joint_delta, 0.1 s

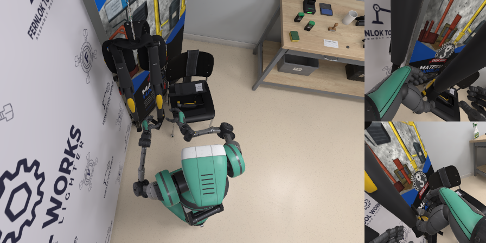R joints 56 25 -58 134 -4 -100 129, 495 10 1030, 63 60 -49, 70 -72 3, 50, tips 15 15 124, 21 79 125, 4 80 125, -13 80 121, -27 82 109. L joints 21 26 -7 134 35 -77 80, 507 107 978, 26 -80 -54, -91 -40 15, 59, tips 15 -9 124, 21 -83 125, 4 -83 125, -12 -85 122, -27 -87 109. Torso joints 208. Base. Camera -19 242 2409, 30 -20 -93, -39 -92 7

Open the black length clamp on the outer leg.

R506502510488511505495499t500500500i500499500m500500500r500500500l500500500 L498500500500500502499499t500500500i500500500m500500500r500500500 T501 B500500500
